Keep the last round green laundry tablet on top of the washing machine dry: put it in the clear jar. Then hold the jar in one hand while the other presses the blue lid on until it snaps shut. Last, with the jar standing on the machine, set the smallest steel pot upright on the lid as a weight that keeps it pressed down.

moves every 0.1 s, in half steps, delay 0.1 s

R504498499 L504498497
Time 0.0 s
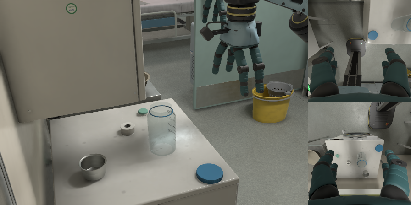C527 R551563511500600500531500405112t519434631i519566631m481566631r481434631e617523546 L547574425500600500469500595111t519566631i519434631m481434631r481566631e591530363

R504500497 L504500499
R504506497e498508500 L504506497e498508502
R504516497e498518500 L504516499e498518502
R502528500e498530500 L504528497e500530502
R502538500e498540500 L502538500e500540502
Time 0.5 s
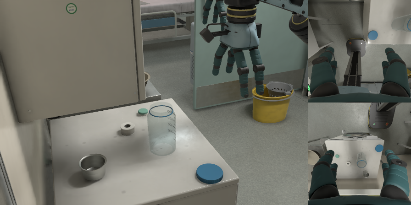C527 R551565511500600500531500405112t519434631i519566631m481566631r481434631e617524546 L547575425500600500469500595111t519566631i519434631m481434631r481566631e591531363

R502548500e498548500 L502548498e498550502
R504558497e500554500 L502558500e498556500
R504566497e500560502 L504566497e498562498
R504566497e500562502 L504566497e498562500
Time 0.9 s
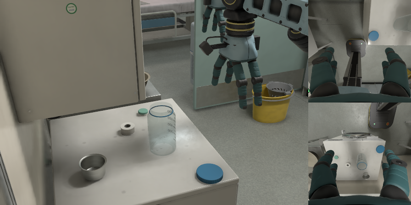C527 R551572511500600500531500405112t519434631i519566631m481566631r481434631e617530546 L547583425500600500469500595111t519566631i519434631m481434631r481566631e591538363

R504564499e498562502 L504566497e498562500
R504556499e498558500 L504558499e498560502
R504554499e498558500 L504556499e498558502
R504556497e498556500 L504556499e500558502
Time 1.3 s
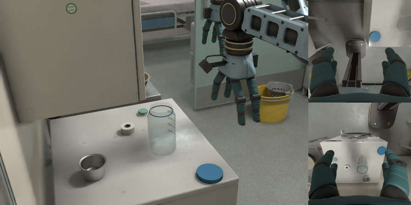C527 R551582511500600500531500405112t519434631i519566631m481566631r481434631e617540547 L547593425500600500469500595111t519566631i519434631m481434631r481566631e591547363

R504554497e498556500 L504556497e500558502
R504558497e498558500 L504558497e500558502
R504556499e498558500 L502556498e500558502
R504554499e498558500 L502554500e500558502
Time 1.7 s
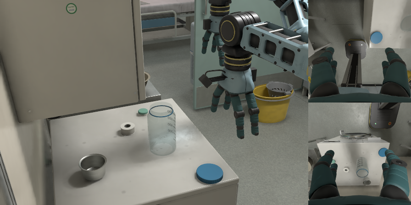C527 R551590511500600500531500405112t519434631i519566631m481566631r481434631e617548547 L547601425500600500469500595111t519566631i519434631m481434631r481566631e591556363

R502556500e498558500 L502556500e498558502
R502556498e498556500 L504556499e498558500
R502552498e498554498 L504554497e500556500
R504554497e498556500 L504556497e500558500
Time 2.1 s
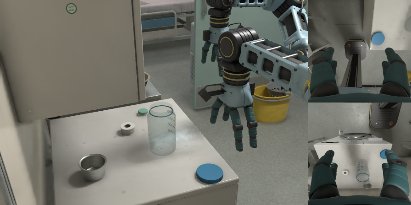C527 R551600511500600500531500405112t519434631i519566631m481566631r481434631e617557547 L547611425500600500469500595111t519566631i519434631m481434631r481566631e591565363

R504554499e500556500 L504554497e500558502
R504554499e500558500 L504554499e500558502
R502556500e498558500 L502556500e500558502
R502556500e498558500 L502556500e500558502
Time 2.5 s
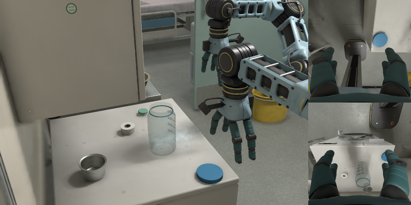C527 R551608511500600500531500405112t519434631i519566631m481566631r481434631e617566547 L547619425500600500469500595111t519566631i519434631m481434631r481566631e591573363

R502558498e498558500 L502558498e500558502
R504558497e498560500 L504558497e500560502
R504560497e498562500 L504560497e500562500
R504558499e498562500 L504558499e498562502
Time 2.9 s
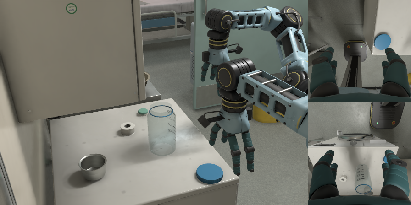C527 R551617511500600500531500405112t519434631i519566631m481566631r481434631e617575546 L547628425500600500469500595111t519566631i519434631m481434631r481566631e591582363

R504558499e498560500 L502558500e498562502
R502556500e498558500 L502558500e498560502
R502554498e498556500 L502556500e500558502
R502556498e498556500 L504558497e500558500
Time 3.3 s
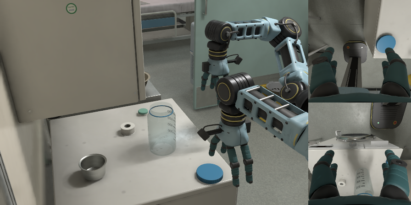C527 R551626511500600500531500405112t519434631i519566631m481566631r481434631e617584547 L547637425500600500469500595111t519566631i519434631m481434631r481566631e591591363

R504554497e500556500 L504556497e500558502
R504554499e500558500 L504554497e500558502
R504546499e498556498 L502546500e501556504
R502538500e498550498 L502538500e501548506
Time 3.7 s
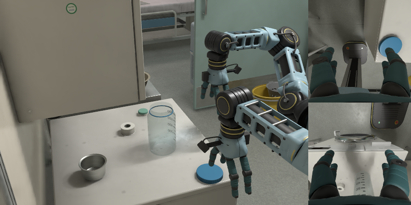C527 R551635511500600500531500405112t519434631i519566631m481566631r481434631e617593546 L547646425500600500469500595111t519566631i519434631m481434631r481566631e591600363

R502528500e498536498 L502528500e501534504
Le500520502
hold
hold
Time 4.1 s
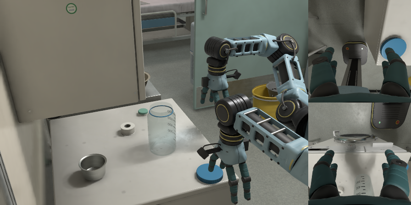C527 R551639511500600500531500405112t519434631i519566631m481566631r481434631e617599546 L547650425500600500469500595111t519566631i519434631m481434631r481566631e591606363

hold
R483504509500508502500t500503500i500497500m500497500r500503500 L491496508504508513500
R465506518501516504500t500512500i500488500m500488500r500512500 L478490516509518527500
R440510528501526504500 L458478517515528542500
R424514533501532506500t500511500i500489500m500489500r500511500 L443468514519536552500
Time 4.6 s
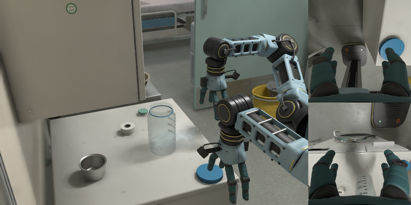C527 R550640511500600500530500404112t519436631i519564631m481564631r481436631e616599546 L547650426498600501470499595111t519566631i519434631m481434631r481566631e591606363

R413516535501538506500t500511499i500490499m500490499r500510499 L430460508520540559500
R406516534501540508500t500511500i500489500m500489500r500511500 L423454503521542563500
R405516536503542508500t500511500i500489500m500489500r500511500 L422454505521544565500
R405516538504542510500t500512500i500488500m500488500r500512500 L425458511523544565500
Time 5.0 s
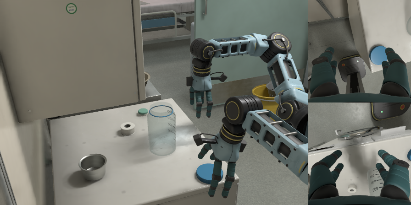C527 R536642517498600500511500401078t519454631i519548631m481548631r481452631e609597544 L535645429469594514494483598111t519566631i519434631m481434631r481566631e593606357

R404516545504542510500t500511500i500489500m500489500r500511500 L431468524523546565500
R403516551502540510500t500505500i500490500m500490500r500510500 L440478541524546567500
R405516561502540510500t500504500i500495500m500495500r500505500 L451492561524544567500
R406516569502542510500t500502500i500499500m500499500r500501500 L461504580524544567500
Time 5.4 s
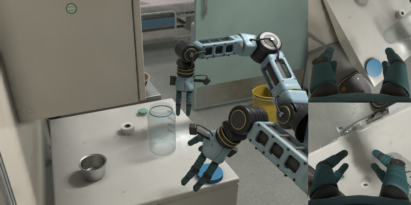C527 R521645524495600502489502401053t519466631i519535631m481535631r481465631e599595541 L523639432446577535524475594111t519566631i519434631m481434631r481566631e594610350

R408516578503542508500t500509499i500489498m500489498r500511498 L472518598524544567500
R406514583503542508500t500501500i500498500m500498500r500502500 L483528612524546567500
R407514587504542510500 L491536625524546567500
R409514588504540510500 L496538631523546565500
